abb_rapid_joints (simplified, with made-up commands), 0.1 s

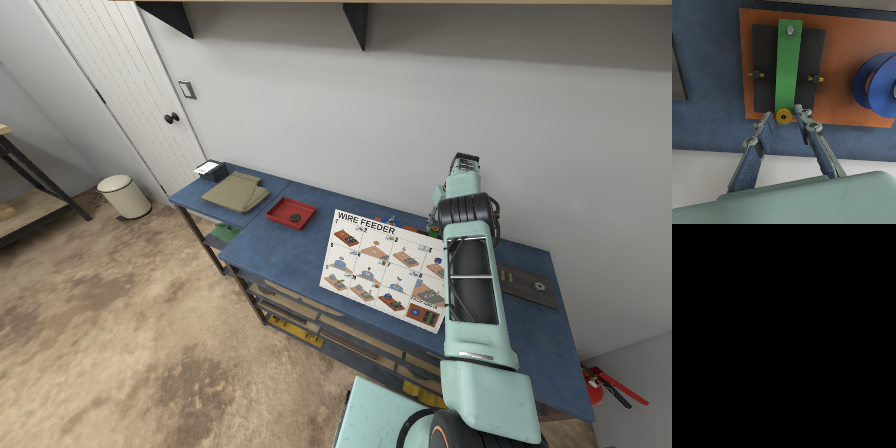R joints -10 76 -30 34 30 74 157, 729 25 890, 0 0 -100, -29 96 0, 37. Torso joints 404. Base. Camera -5 165 1542, 65 26 -71, 37 -93 0
MoveAbsJ [-10.3,76.2,-30.0,33.6,30.2,74.4,156.7], v10, fine, tool0;
g_MoveTo 37.0;
Set_torso [403.9];
Set_base [0.0,0.0,0.0];

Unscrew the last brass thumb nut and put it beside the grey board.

MoveAbsJ [-10.7,75.4,-29.9,35.5,30.3,73.1,156.1], v80, fine, tool0;
g_MoveTo 0.0;
Set_base [0.0,0.1,0.0];
